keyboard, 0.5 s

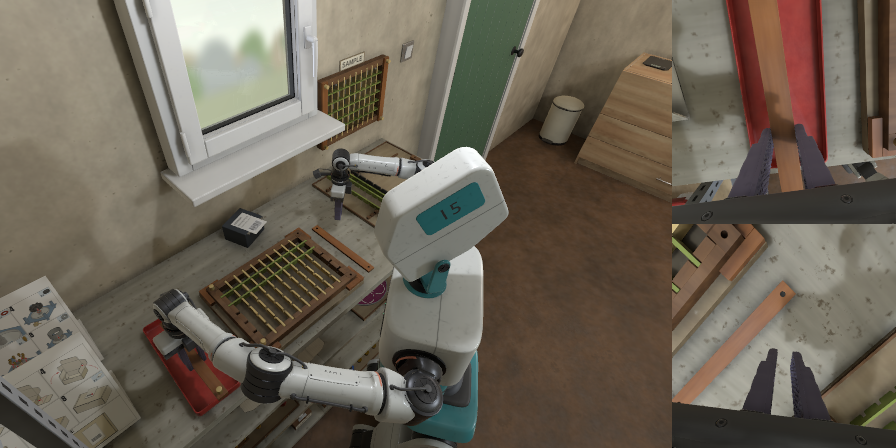R 35 1061 1152, -1 100 0, 16 1 99, 18. L -359 1036 527, 0 100 0, 71 0 71, 29. Base. Camera 1147, 2 69 72, 100 -2 0

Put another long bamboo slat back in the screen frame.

R> d67 f1 w88 e20 L> x29
